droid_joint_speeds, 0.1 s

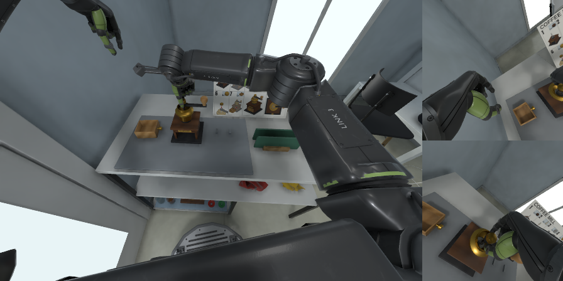R joints 98 8 -93 74 -118 81 -102, 602 17 206, 1 0 -100, 99 -15 1, 16, tips 15 25 124, 15 69 126, 6 43 74, -10 40 66, -21 39 60. L joints 110 26 -78 54 -99 82 -162, 652 193 396, -1 0 -100, -98 18 1, 19, tips 15 -23 124, 15 -71 125, 6 -44 74, -10 -40 66, -21 -39 60. Torso joints 357. Base. Camera 99 -12 559, 61 -11 -78, -18 -98 0

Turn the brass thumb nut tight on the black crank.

[0.00, 0.00, 0.00, 0.00, 0.00, 0.00, 0.00, 0.84, 0.000, 0.000, 0.000, 0.000, 0.000, 0.000, 0.000, 0.000, 0.000, 0.000, 0.000, 0.000, 0.000, 0.000, 0.000, 0.00, 0.00, 0.00, 0.00, 0.00, 0.00, 0.00, 0.81, 0.000, 0.000, 0.000, 0.000, 0.000, 0.000, 0.000, 0.000, 0.000, 0.000, 0.000, 0.000, 0.000, 0.000, 0.000, 0.000, 0.000, 0.000, 0.00]
